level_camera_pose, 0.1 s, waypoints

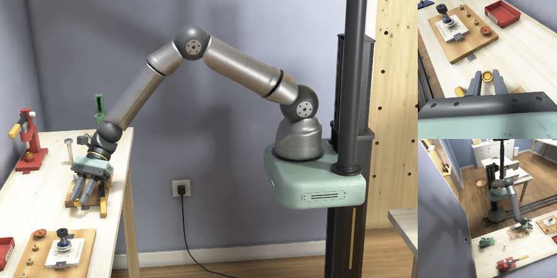R -395 742 1397, -34 64 -69, -90 0 45, 23. Base. Camera 794, -1 38 93, 100 4 0
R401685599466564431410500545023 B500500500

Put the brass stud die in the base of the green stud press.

R402675621455564438418499558013
